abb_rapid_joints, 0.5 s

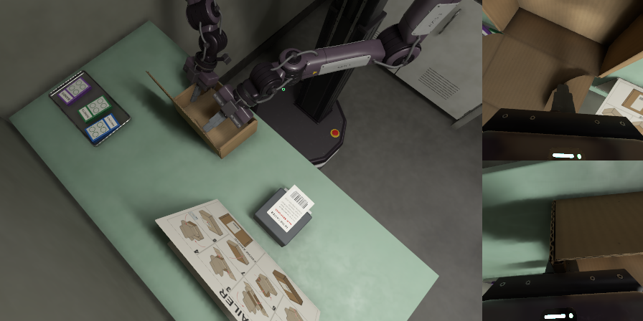R joints 48 46 -97 94 -17 -46 109, 493 -183 25, 53 -2 -85, 4 100 1, 9. L joints -2 -1 -33 92 18 -33 23, 558 -14 135, 81 -23 -54, 3 93 -36, 0. Torso joints 867. Base. Camera 760 314 902, -24 -24 -94, -72 70 1
T_ROB_R: MoveAbsJ [48.3,45.8,-96.6,93.5,-17.0,-46.4,109.2], vmax, fine, tool0;
T_ROB_R: g_MoveTo 8.8;
T_ROB_L: MoveAbsJ [-1.8,-0.8,-33.1,91.5,18.1,-32.7,23.4], vmax, fine, tool0;
T_ROB_L: g_MoveTo 0.0;
Set_torso [866.7];
Set_base [0.0,0.0,0.0];

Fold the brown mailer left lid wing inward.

T_ROB_R: MoveAbsJ [48.2,45.5,-99.0,92.9,-12.0,-46.2,106.7], vmax, fine, tool0;
T_ROB_R: g_MoveTo 25.8;
T_ROB_L: MoveAbsJ [-6.7,3.7,-26.2,104.3,7.4,-52.0,23.9], vmax, fine, tool0;
